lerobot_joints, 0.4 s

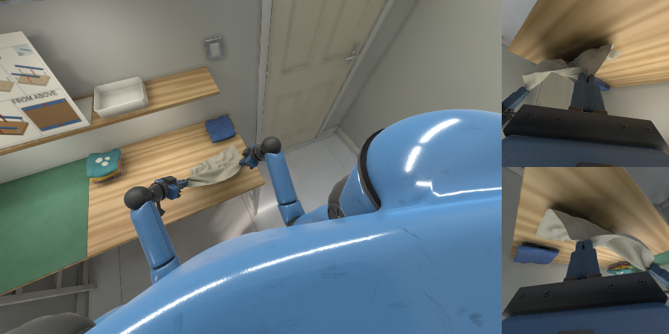R joints 6 -2 118 26 -93 -46, 487 -160 163, 38 41 -83, -72 69 1, 2. L joints 2 -4 119 29 -87 -45, 490 120 173, 42 -47 -77, 75 66 0, 3. Torso joints 767. Base. Camera 90 -27 856, 45 -20 -87, -41 -91 0
{"right_j1.pos": 6.2, "right_j2.pos": -2.4, "right_j3.pos": 117.6, "right_j4.pos": 26.4, "right_j5.pos": -93.1, "right_j6.pos": -45.8, "right_grip.pos": 2, "left_j1.pos": 1.9, "left_j2.pos": -3.9, "left_j3.pos": 118.5, "left_j4.pos": 29.2, "left_j5.pos": -87.5, "left_j6.pos": -44.8, "left_grip.pos": 3, "t1.pos": 767.1, "forward.pos": 0.0, "left.pos": 0.0, "turn_left.pos": 0.0}

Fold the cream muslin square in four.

{"right_j1.pos": 10.6, "right_j2.pos": -1.7, "right_j3.pos": 122.5, "right_j4.pos": 35.5, "right_j5.pos": -94.2, "right_j6.pos": -47.3, "right_grip.pos": 0, "left_j1.pos": 4.1, "left_j2.pos": -2.7, "left_j3.pos": 123.8, "left_j4.pos": 33.5, "left_j5.pos": -90.2, "left_j6.pos": -42.5, "left_grip.pos": 5, "t1.pos": 767.1, "forward.pos": -0.1, "left.pos": 0.0, "turn_left.pos": 0.0}
